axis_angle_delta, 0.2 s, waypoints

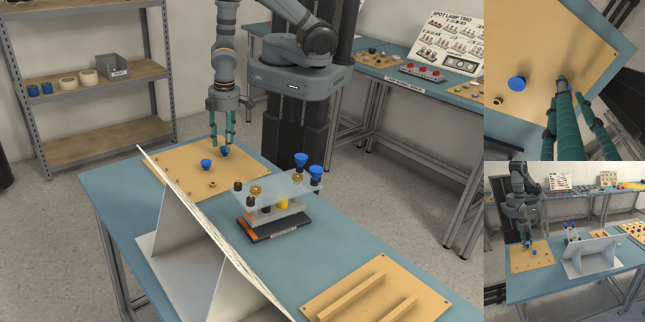R 299 -59 47, 0 0 -100, -56 -83 0, 50. Base. Camera 1168 622 678, -69 -48 -54, -58 81 2

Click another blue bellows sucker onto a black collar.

position: -0.1 0.1 -1.4; rotation: -0.24 -0.44 -0.86 0.1
